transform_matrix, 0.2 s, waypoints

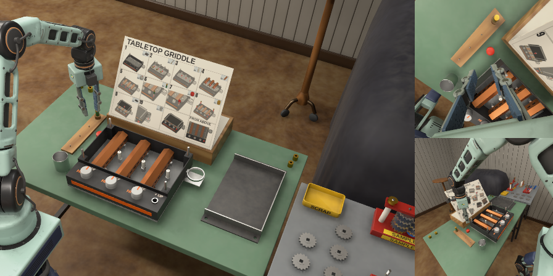R 552 77 172, -1 -1 -100, 84 -55 -1, 34. Base. Camera -466 -659 1241, 69 20 -70, 35 -93 8
matrix: 0.546 0.838 -0.013 0.552 0.838 -0.546 -0.010 0.077 -0.015 -0.006 -1.000 0.172; gripper: 0.034
base: 0.000 0.000 0.000

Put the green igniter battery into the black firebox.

matrix: 0.319 0.948 0.000 0.602 0.948 -0.319 -0.006 0.104 -0.005 0.002 -1.000 0.157
